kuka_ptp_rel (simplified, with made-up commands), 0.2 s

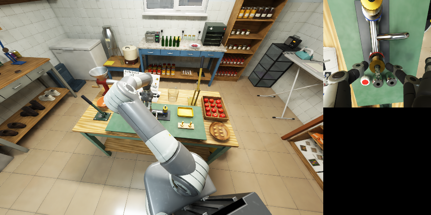R joints -37 57 -54 89 29 75 161, 663 29 167, -4 2 -100, -85 53 4, 46, tips 0 -36 176, 30 124 157, 0 33 178, -30 125 157. Torso joints 850. Base. Head -19 49. Camera 14 131 897, 62 -21 -75, -33 -94 0

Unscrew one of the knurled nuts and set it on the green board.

GRIP(37.9)
SET_thumb({thumb_x 0.0, thumb_y 2.6, thumb_z 0.0})
SET_middle({middle_x 0.0, middle_y -1.5, middle_z 0.0})
